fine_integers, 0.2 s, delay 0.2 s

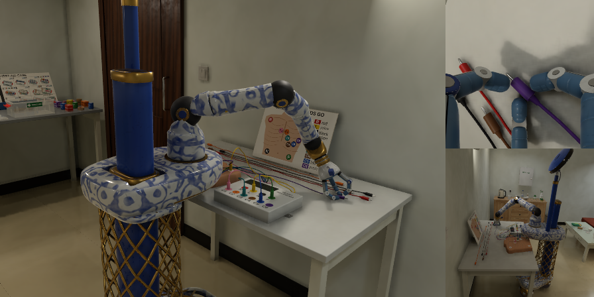R 541 -394 9, 11 -57 -82, -16 80 -58, 25, tips 0 -20 133, 18 11 134, -18 10 133. Base. Camera -835 -1047 614, 69 67 -28, 70 -71 3
54140,-39397,912,-2854,29298,-9331,2484,0,-2047,13280,1763,1070,13358,-1772,963,13290,0,0,0

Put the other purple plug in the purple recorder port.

54245,-39400,651,-2837,29281,-9326,2013,0,-1747,13281,1443,841,13274,-1429,811,13263,10,-14,0
